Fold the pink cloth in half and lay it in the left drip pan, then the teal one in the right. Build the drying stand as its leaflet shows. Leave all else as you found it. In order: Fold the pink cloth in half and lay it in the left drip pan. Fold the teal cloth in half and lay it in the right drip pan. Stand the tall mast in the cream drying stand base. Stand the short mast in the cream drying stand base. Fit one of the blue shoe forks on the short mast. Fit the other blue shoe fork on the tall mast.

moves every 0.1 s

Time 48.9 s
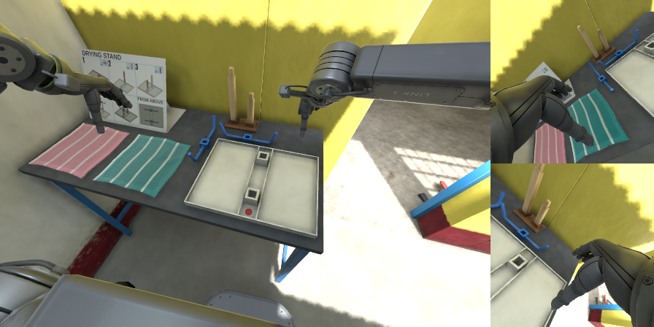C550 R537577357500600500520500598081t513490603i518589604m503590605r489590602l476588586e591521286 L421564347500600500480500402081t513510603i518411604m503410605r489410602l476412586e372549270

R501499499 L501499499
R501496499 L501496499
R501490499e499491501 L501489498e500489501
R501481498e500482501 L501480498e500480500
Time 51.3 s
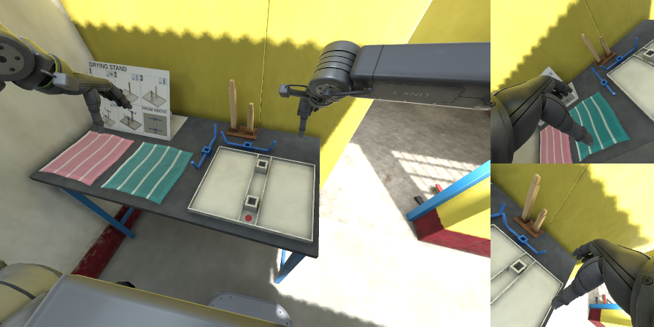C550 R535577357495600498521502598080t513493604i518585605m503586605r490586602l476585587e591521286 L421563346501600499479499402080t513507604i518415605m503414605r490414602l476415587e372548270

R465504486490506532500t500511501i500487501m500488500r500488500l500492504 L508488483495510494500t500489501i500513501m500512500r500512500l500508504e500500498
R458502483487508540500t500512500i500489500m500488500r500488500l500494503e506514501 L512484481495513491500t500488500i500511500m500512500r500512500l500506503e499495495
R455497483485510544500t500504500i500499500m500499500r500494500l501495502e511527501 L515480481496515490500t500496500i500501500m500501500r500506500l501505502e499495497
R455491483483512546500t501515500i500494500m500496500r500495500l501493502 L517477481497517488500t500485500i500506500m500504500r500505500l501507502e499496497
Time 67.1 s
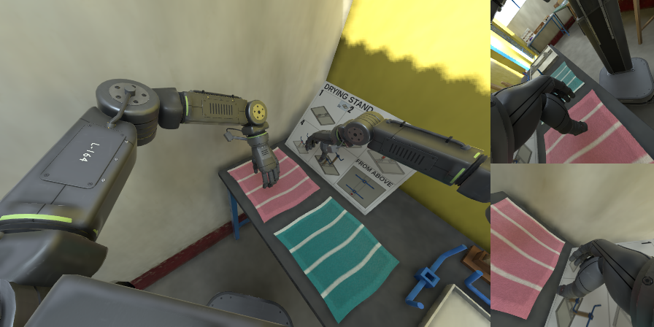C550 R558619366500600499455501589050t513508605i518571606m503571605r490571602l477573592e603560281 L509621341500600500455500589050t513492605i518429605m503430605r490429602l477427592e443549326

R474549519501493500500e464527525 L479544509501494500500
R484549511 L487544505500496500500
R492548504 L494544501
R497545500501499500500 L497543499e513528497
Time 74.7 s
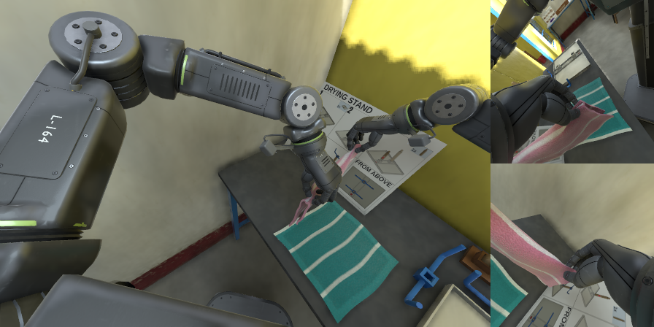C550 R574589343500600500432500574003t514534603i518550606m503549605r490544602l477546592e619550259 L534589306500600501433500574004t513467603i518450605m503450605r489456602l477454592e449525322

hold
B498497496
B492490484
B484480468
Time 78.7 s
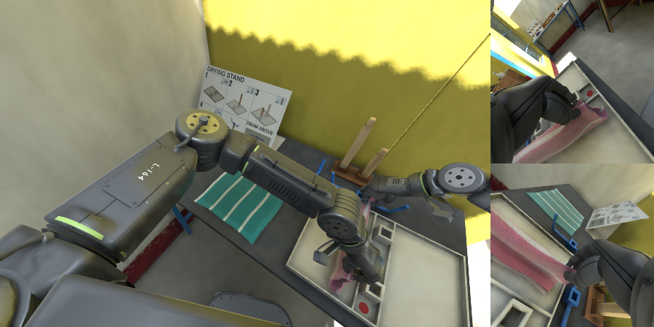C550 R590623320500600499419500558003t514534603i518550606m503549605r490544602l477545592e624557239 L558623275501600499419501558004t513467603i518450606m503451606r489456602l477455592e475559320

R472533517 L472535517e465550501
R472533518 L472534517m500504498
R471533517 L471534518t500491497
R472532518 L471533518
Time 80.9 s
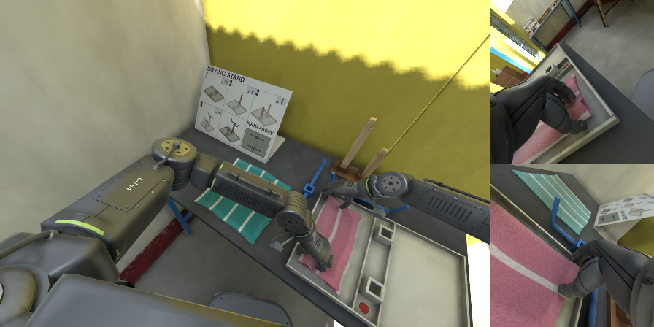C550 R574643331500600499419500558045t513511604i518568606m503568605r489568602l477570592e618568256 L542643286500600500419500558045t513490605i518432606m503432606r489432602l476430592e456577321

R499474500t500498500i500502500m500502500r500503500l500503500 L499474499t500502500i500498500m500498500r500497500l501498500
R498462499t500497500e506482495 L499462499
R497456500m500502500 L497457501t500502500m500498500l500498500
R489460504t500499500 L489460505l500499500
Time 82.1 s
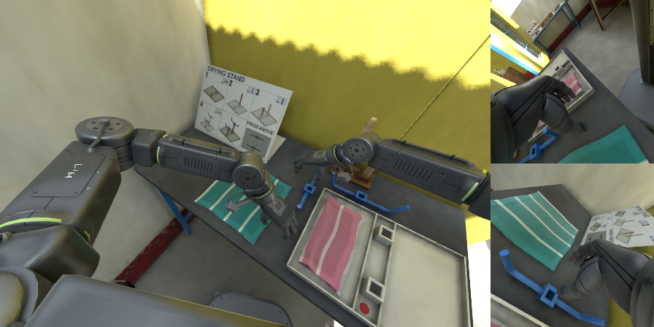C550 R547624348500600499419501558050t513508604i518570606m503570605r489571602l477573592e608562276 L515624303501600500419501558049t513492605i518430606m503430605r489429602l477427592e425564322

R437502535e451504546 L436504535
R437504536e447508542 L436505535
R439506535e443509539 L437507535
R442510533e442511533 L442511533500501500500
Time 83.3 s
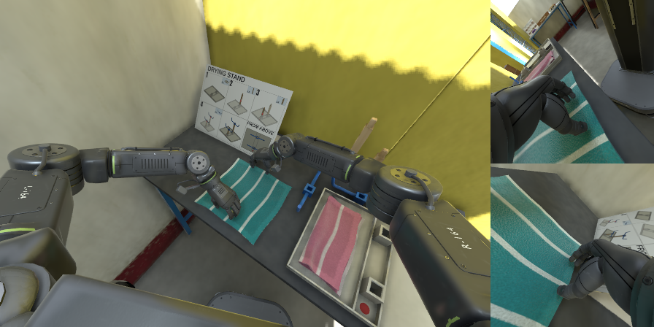C550 R513644369500600499419500559050t513508604i518570606m503571605r489571602l477573592e571576297 L480644324500600499419501559049t513492605i518430606m503430605r489429602l477427592e403570309

R501515498 L500515499
R501509498 L500510499
hold
hold
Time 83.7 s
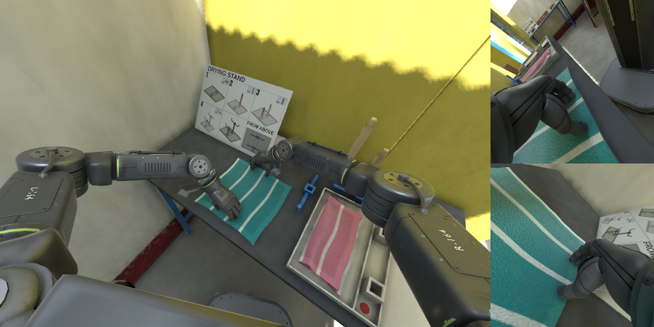C550 R513647369500600500419500559050t512508604i518570606m503570605r489571602l477573592e570578297 L480647324501600500419500559050t513492604i518430605m503430605r489429602l477427592e404572310

Ri500501500 Li500499500
hold
Rm501500501 Lm501499500
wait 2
Rt500503500i500498499m500498500r500497500l500498500 Lt500497500i500502500m500502500r500503500l500503500
Rt500505500i500498500m500499500r500494500l500494500 Lt500495500m500501500r500506500l500507500
Rt501510500i500496500m500497500l500494500 Lt500491500i499505500m500502500
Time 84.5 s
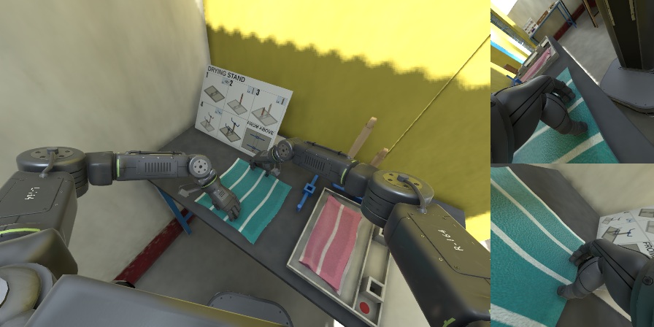C550 R513647369500600500419500559049t512509604i518570605m503570605r489567602l477568592e569578297 L480647324501600500419501559049t513492604i518430605m503430605r489433602l477432592e404572310

Rt501514499i500494500m500496500r500496500 Lt501486499i499507500m500503500
Ri500493500l500498500 Lr500502500
Rt501511498i500493499m500494499r500497500l500497500 Lt501488499i500507500m500504500r500502500l500501500
Rt500509498i500493499m501493499r500496500l500496500 Lt501489498i500508499m500506499r500503500l500503500
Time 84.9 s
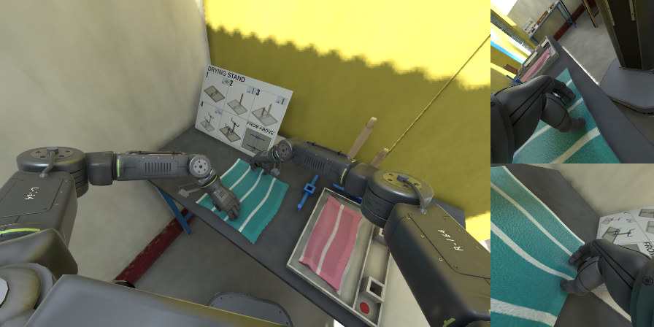C550 R513647369500600500419500559033t513520604i518565605m503568605r489563602l477564592e569578297 L480647324501600500419501559040t513484604i518432606m503431605r489436602l477434592e404572310

Ri500493499m501493499r500495500l500496500 Li500509499r500503500l500503500
Rt500506499i500494500m500494500r500496500l500496500 Lt500492499m500506500r500503500l500503500
Ri500494500m500494500r500497500 Lt500493499i500509499m500505500r500503500l500503500
Rt500504500r500497500l500497500 Li500510499m500505500r500503500l500503500
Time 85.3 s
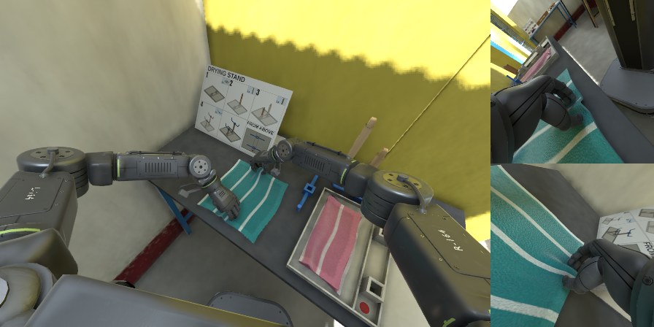C550 R513647369500600500419500559023t513526603i518560605m503563605r489558602l477560592e569578297 L480647324501600500419501559029t513477603i518435605m503435605r489440602l477439592e404572310

Rt500504500i500494499m500494500r500497500l500497500 Lt501495499m500505499r500503500l500503500
Rt500504500i500494499r500497500l500497500 Lt501495499i500509499m501505499r500503500
Rt500504499i500494499m500494500r500497500l500497500 Lm501505500l500502500
Rt500504499i500495499m500494499r500497500l500497500 Lr500502500
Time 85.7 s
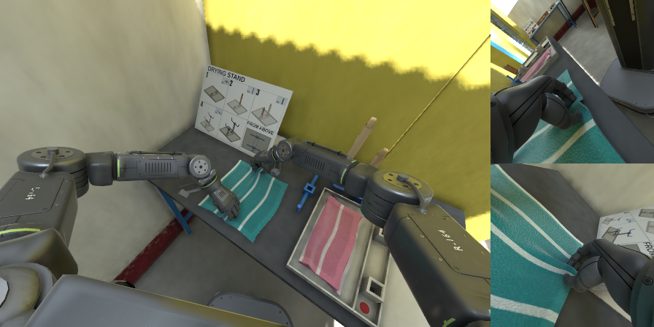C550 R513647369500600500419500559015t513530602i518556605m503559605r489555602l477556592e569578297 L480647324501600500419501559022t513473602i518437605m504439605r490443602l477441592e404572310

Rt500504499i500495499r500497500l500497500 Lt500497500i500509499m500504500l500502500
Rm500495499 L499502500t500497499r500502500l500502500
Rr500498500l500498500 Lt500497499i500508499m500505499r500502500l500502500
Rt500503500i499496500m500496500 Lt500497499l500502500
R501502499 Li500507499
Rt500504499i500496499m500496499r500498500l500498500 Lt500498500m500504500r500501500
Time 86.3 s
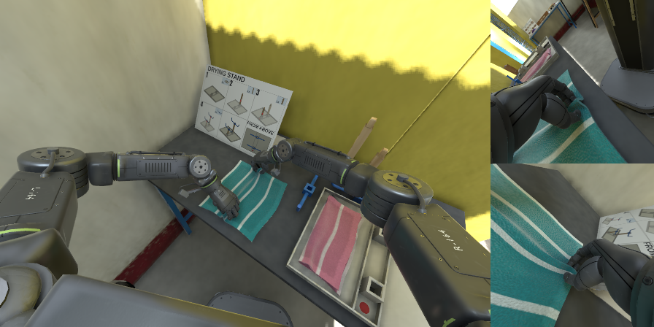C550 R513647369500600500419500559010t513532603i517553605m503556605r489551602l477553592e569578297 L481647324501600500419501559016t513470602i518441605m504441605r490446602l476444592e404572310

Rt500505498i500495499m500495499r500497500l500497500 Li500508499l500501500
Lt500498500r500502500
Lt500497499i499509498m500504499r500502500l501502500
R502501498m500495499 L499501500r500502500
R502496498t500504499 L499496501m500504499l500502500
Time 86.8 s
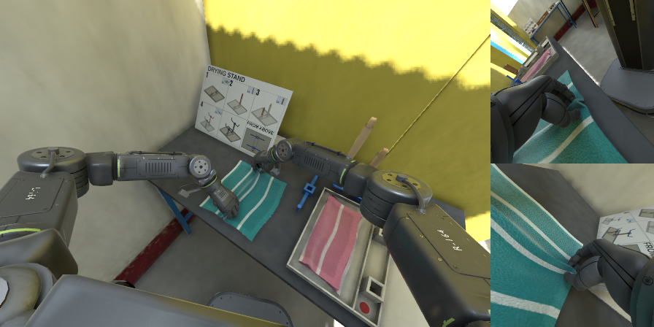C550 R513647369500600500419500559008t513533602i518552605m503555605r489549602l476550592e569579297 L481647324501600500419501559011t513468602i517445605m503443605r490448602l477446592e404572310

R502490497 L500490501t501498500i500505499
R501485497r500499500 L500484501r500501500
R500479497t500505498i500496499m501496499l500499500e507485503 L501479500i500503500m500502500r500501500l500501500
R500470497t500506498 L501471499t500497500m500502500r500502500l500502500
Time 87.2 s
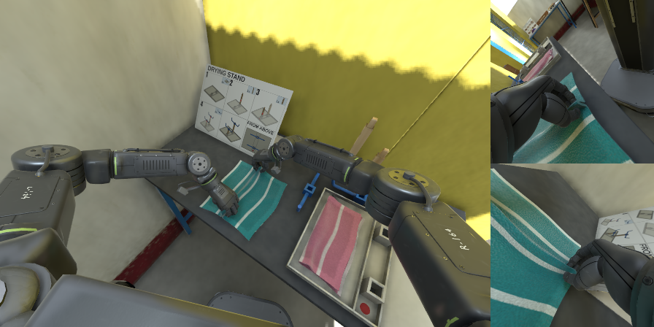C550 R513644368500600500419500559006t514533602i518550605m503552604r489548602l476550592e571576297 L480643324500600500419500559007t513467602i517449604m504446604r490449602l477448592e403570309

R500461498m500497500r500499500 L501462499i500503500m500502500
R500453498 L501454499t500496499i500504499m500502500r500502500l500502500
R500448498i500496499r500499500l501499500 L501448499t500496499m500503500r500502500l500502500e492476500
R501445498t499506498m500497499 L501445499t500495499i500505499r500502500e493476500
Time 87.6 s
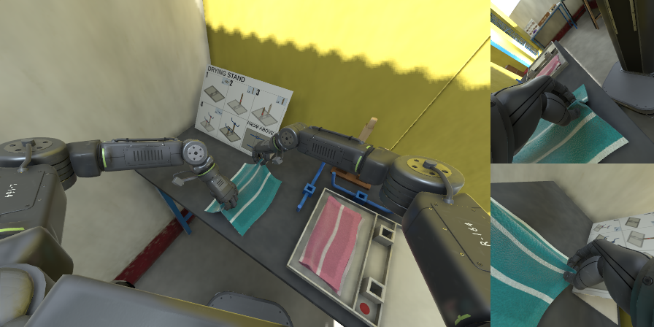C550 R513631368500600500419500559004t515533602i518550605m503551605r489547602l477549592e576568298 L481631324500600500419500559005t513467602i517450605m503448605r490451602l476450592e400564309

R500444498r500499500 L500444499m500503499r500502500e494475500
R500441499l500499500 L500442498r500502500l501501500e494477499
R500439499 L500439499t501494498i500506498m500503499r500502500l500502500e495477499
R500435498 L500436499l500502500e497475500
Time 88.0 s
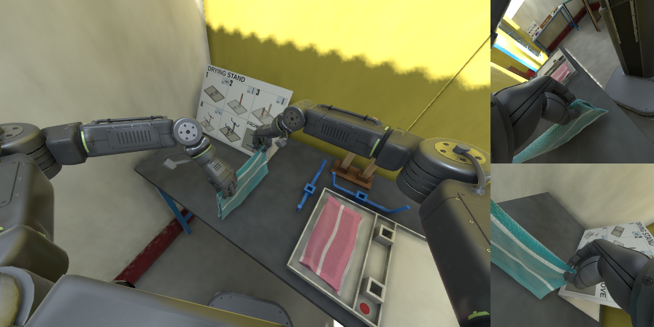C550 R513612368500600500419500559004t515533603i518549605m503550605r489546602l477548592e579558299 L480612324500600500419500559004t513466603i517450605m503449605r490454602l477452592e398556309

R501435498e503466501 L501435499
R501440498i499496499 L501441498m500503499
R501450498 L501450498
R500467498 L500468498
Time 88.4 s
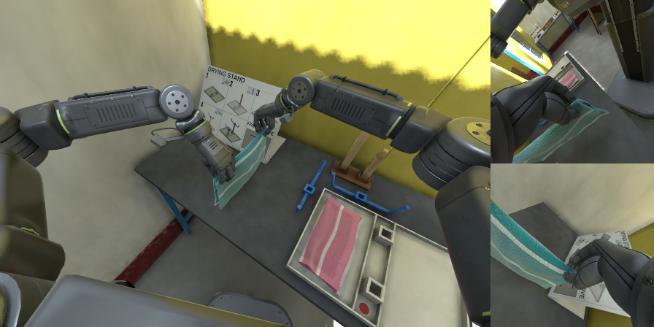C550 R513594368500600500419500559004t514533603i517549605m503550605r489546602l477547592e580549299 L480594324500600500419500559004t513466603i518450605m503450605r490454602l477453592e397549308

Rr500499500 L500483499
Ri500495498 Lt500493498
Rt500507498
Lr500501500
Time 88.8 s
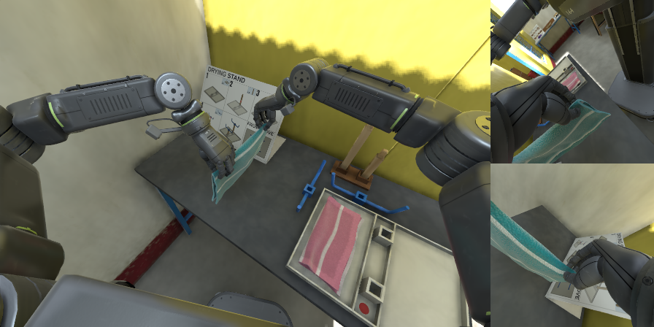C550 R513590368500600500419500559004t514533603i517549605m503550605r489545602l477547592e580547299 L480590324500600500419500559004t513466603i518450605m503450605r490454602l477453592e397548308

L501499498i500507498
Lm500503499
Ll500501500
R502500499
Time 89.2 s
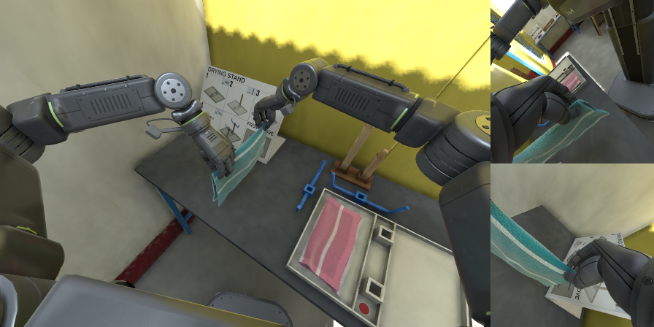C550 R513590368500600500419500559004t514534603i517550605m503550605r489545602l477547592e580547299 L480590324500600500419500559004t513466603i518450605m503450605r490455602l476453592e397548308

R503500498 L502500498m500504499
hold
Lr500501500
Lt500492497i499507498
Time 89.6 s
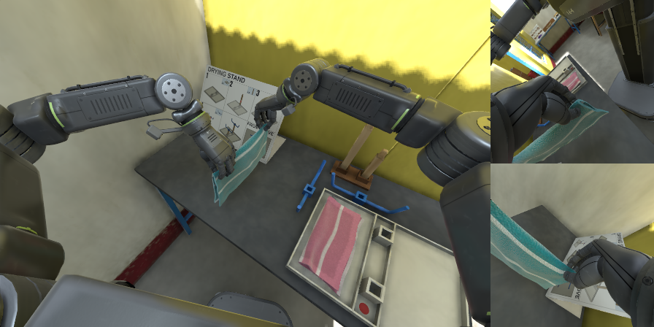C550 R513590368500600500419500559004t514534603i517550605m503550605r489545602l477547592e580547298 L481590324500600500419500559004t513466603i518450605m503450605r490455602l476454592e397548308

L501499499
hold
hold
Ll500501500
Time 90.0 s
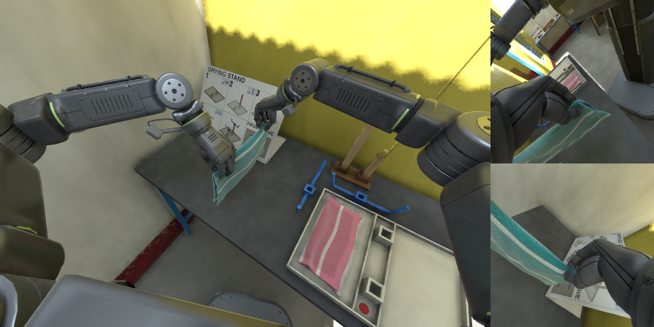C550 R513590368500600500419500559004t514534603i517550605m503550605r489545602l477547592e581547298 L481590324500600500419500559004t513466603i517450605m503451605r490456602l476454592e397548309

B500500499
B500497491
B499493477
Rl500499500 B498489463
